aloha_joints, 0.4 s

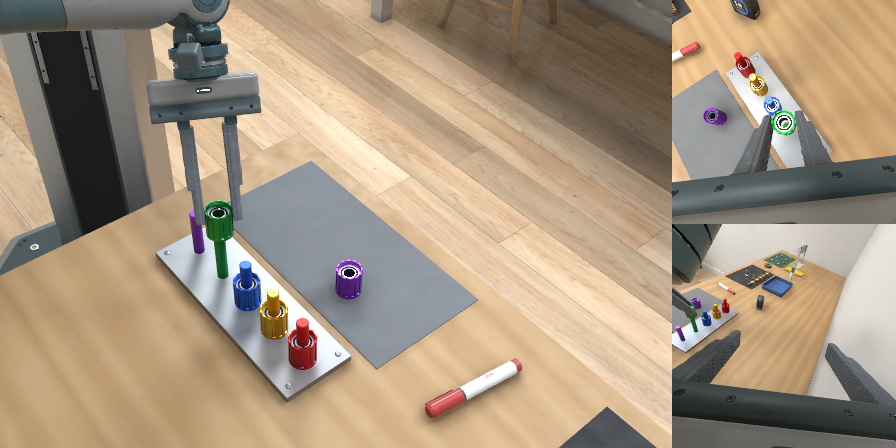R joints 22 -4 -13 118 46 -91 142, 587 65 341, 34 81 -47, 94 -33 11, 128. L joints 73 -20 133 138 -13 -86 65, 382 413 127, 46 19 -87, 37 -93 0, 34. Torso joints 896. Camera 1091 669 839, -71 -11 -70, -17 98 2
[1.268, -0.348, 2.319, 2.413, -0.222, -1.502, 1.130, 0.27, 0.388, -0.063, -0.224, 2.054, 0.809, -1.582, 2.479, 1.00, 0.896]

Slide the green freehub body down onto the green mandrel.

[1.261, -0.355, 2.329, 2.406, -0.209, -1.496, 1.132, 0.19, 0.388, -0.063, -0.224, 2.054, 0.809, -1.582, 2.479, 1.00, 0.896]
